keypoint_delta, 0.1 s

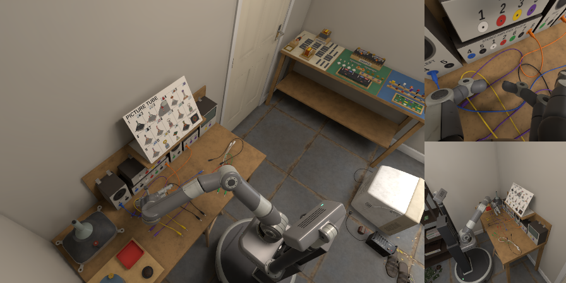R -256 1353 583, -19 75 63, 95 -3 32, 29, tips 0 -29 157, 30 125 157, 0 23 160, -30 124 157. Camera 1460, 6 81 59, 100 -7 0

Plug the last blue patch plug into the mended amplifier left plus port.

R527504532552501519523500495t500510496i500497503m500486493r500497503
